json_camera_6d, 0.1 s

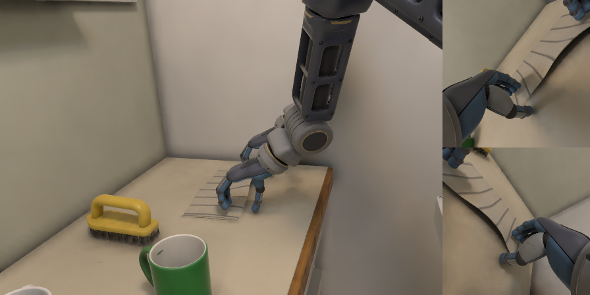R 92 56 917, -9 92 37, -95 -19 23, 42, tips 12 11 105, 18 65 105, 3 65 106, -10 66 102. L 40 116 755, -9 93 37, 95 19 -23, 43, tips 12 -10 105, 18 -65 105, 3 -66 105, -10 -66 102. Camera 374, -9 -94 -32
{"right": {"position": [0.092, 0.056, 0.917], "rotation": [-0.287, 0.332, -0.899, -0.954, -0.190, 0.234], "gripper": 0.042, "thumb": [0.012, 0.011, 0.105], "index": [0.018, 0.065, 0.105], "middle": [0.003, 0.065, 0.106], "ring": [-0.010, 0.066, 0.102]}, "left": {"position": [0.040, 0.116, 0.755], "rotation": [0.284, -0.330, 0.900, 0.955, 0.185, -0.234], "gripper": 0.043, "thumb": [0.012, -0.010, 0.105], "index": [0.018, -0.065, 0.105], "middle": [0.003, -0.066, 0.105], "ring": [-0.010, -0.066, 0.102]}}

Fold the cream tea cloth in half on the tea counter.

{"right": {"position": [0.095, 0.055, 0.916], "rotation": [-0.287, 0.331, -0.899, -0.957, -0.147, 0.251], "gripper": 0.040, "thumb": [0.012, 0.013, 0.105], "index": [0.017, 0.066, 0.106], "middle": [0.003, 0.065, 0.106], "ring": [-0.010, 0.066, 0.102]}, "left": {"position": [0.043, 0.115, 0.754], "rotation": [0.285, -0.330, 0.900, 0.957, 0.143, -0.251], "gripper": 0.040, "thumb": [0.012, -0.013, 0.105], "index": [0.018, -0.066, 0.105], "middle": [0.003, -0.067, 0.105], "ring": [-0.011, -0.066, 0.102]}}
